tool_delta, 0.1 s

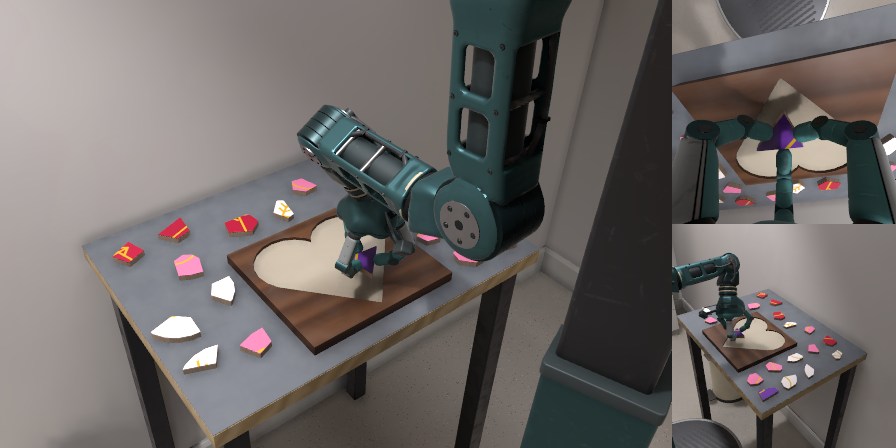R 42 675 788, -8 99 12, -99 -9 7, 27, tips 0 -23 136, 18 10 136, -19 11 136. Base. Camera 731, 0 61 80, 100 0 0

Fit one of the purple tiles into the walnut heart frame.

R500487517508512493485t500506497i493496496m508496496 B500500500
